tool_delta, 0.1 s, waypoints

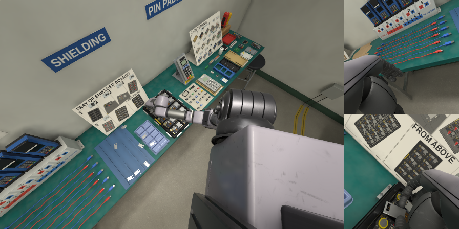R -156 870 433, 0 100 -1, -83 1 55, 6, tips 15 31 109, 22 59 110, 5 45 65, -12 42 58, -28 39 53. L -222 706 -375, 0 100 0, 97 0 -24, 96, tips 15 12 123, 26 -105 124, 5 -106 125, -16 -106 122, -40 -102 103. Base. Head -76 66. Camera 900, 0 91 41, 100 0 0

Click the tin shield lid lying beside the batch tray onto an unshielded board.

R426473501499501522494t501504498i500496498m500500500r500499500l500499501 L500500500500500500500 B500500500 E504500
